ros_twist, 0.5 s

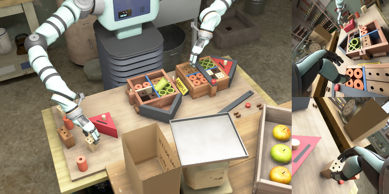R 605 -381 87, 0 0 -100, 89 45 0, 41, tips 13 13 104, 20 66 105, 5 67 105. L 456 161 179, 0 -1 -100, -63 78 0, 39, tips 13 -13 105, 20 -65 105, 5 -65 105. Base. Camera 1480 -458 1107, -68 25 -69, 38 93 -4

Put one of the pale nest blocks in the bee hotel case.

right_twist: {linear: {x: 0.001, y: -0.001, z: -0.014}, angular: {x: 0.00, y: 0.00, z: 0.00}}
right_gripper: {position: 0.020}
right_thumb: {thumb_x: 0.000, thumb_y: 0.008, thumb_z: -0.001}
right_index: {index_x: 0.000, index_y: -0.005, index_z: 0.000}
right_middle: {middle_x: 0.000, middle_y: -0.005, middle_z: 0.000}
left_twist: {linear: {x: 0.000, y: 0.001, z: 0.000}, angular: {x: 0.00, y: 0.00, z: 0.00}}
left_gripper: {position: 0.039}
left_thumb: {thumb_x: 0.000, thumb_y: 0.000, thumb_z: 0.000}
left_index: {index_x: 0.000, index_y: 0.000, index_z: 0.000}
left_middle: {middle_x: 0.000, middle_y: 0.000, middle_z: 0.000}
cmd_vel: {linear: {x: 0.000, y: 0.000}, angular: {z: 0.000}}
